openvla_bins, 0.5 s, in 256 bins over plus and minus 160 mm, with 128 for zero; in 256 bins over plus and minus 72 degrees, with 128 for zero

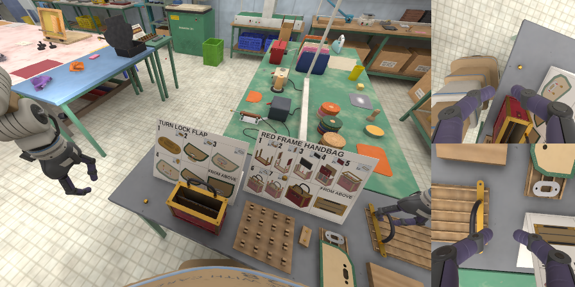R 574 254 543, 0 67 74, -95 -23 21, 26, tips 0 -22 146, 0 21 147. L -364 114 476, 0 67 74, 0 -74 67, 20, tips 0 18 146, 0 -18 147. Base. Head 0 48. Camera 731, 0 -67 -74

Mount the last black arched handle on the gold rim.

125 126 128 128 128 128 53 128 128 128 128 128 128 125 128 130 128 128 128 40 128 128 128 128 128 128 123 119 124 128 128
